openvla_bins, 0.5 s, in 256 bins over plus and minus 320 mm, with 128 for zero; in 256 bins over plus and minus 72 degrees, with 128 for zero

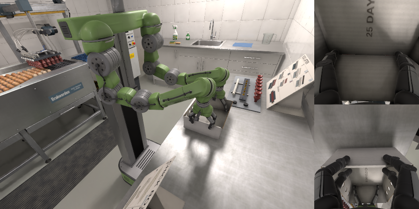R 247 96 770, 20 67 71, -84 -26 48, 78, tips 18 -47 146, 18 47 147, -18 48 147, -18 -47 147. L 413 9 991, 15 74 66, -83 -26 49, 126, tips 18 75 146, 18 -74 147, -18 -74 147, -18 74 147. Base. Camera 623, -8 -82 -57

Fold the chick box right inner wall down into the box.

128 131 130 120 125 133 159 128 128 128 128 128 128 128 127 128 128 128 128 128 129 129 120 126 132 239 128 128 128 128 128 128 128 128 128 128 128 128 128 128 128
